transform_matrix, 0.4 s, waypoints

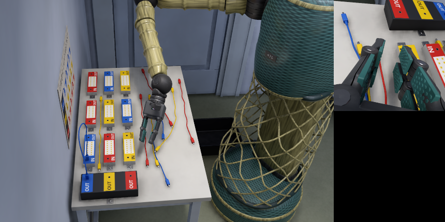R 779 -69 83, 64 49 -60, 61 -79 1, 26. Camera 1385 810 1219, -46 -58 -68, -81 59 4
matrix: 0.470 0.612 0.636 0.779 0.370 -0.791 0.488 -0.069 0.801 0.006 -0.598 0.083; gripper: 0.026

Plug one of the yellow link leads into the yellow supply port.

matrix: 0.404 0.348 0.846 0.736 0.159 -0.937 0.310 -0.057 0.901 0.009 -0.434 0.070
